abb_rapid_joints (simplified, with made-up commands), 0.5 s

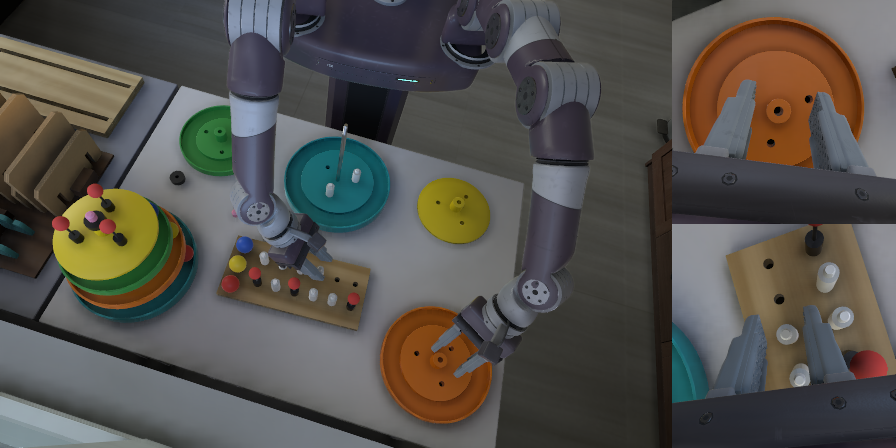R joints -3 53 20 77 62 39 52, 542 -41 73, 11 56 -82, 98 -21 -1, 32. L joints 11 70 -2 61 40 38 99, 681 220 111, 39 -33 -86, -65 -76 0, 46. Torso joints 699. Base. Camera 837 -24 887, -44 0 -90, -16 98 8
T_ROB_R: MoveAbsJ [-2.8,52.6,20.2,77.0,62.4,38.9,52.3], v10, fine, tool0;
T_ROB_R: g_MoveTo 32.4;
T_ROB_L: MoveAbsJ [11.2,69.7,-2.2,61.0,40.4,38.5,98.6], v10, fine, tool0;
T_ROB_L: g_MoveTo 45.5;
Set_torso [699.4];
Set_base [0.0,0.0,0.0];

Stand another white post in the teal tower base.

T_ROB_R: MoveAbsJ [-2.8,56.5,21.3,73.9,64.9,37.8,49.5], v60, fine, tool0;
T_ROB_L: MoveAbsJ [11.2,69.7,-2.2,61.1,40.4,38.4,98.6], v10, fine, tool0;
Set_base [-0.2,0.3,0.0];
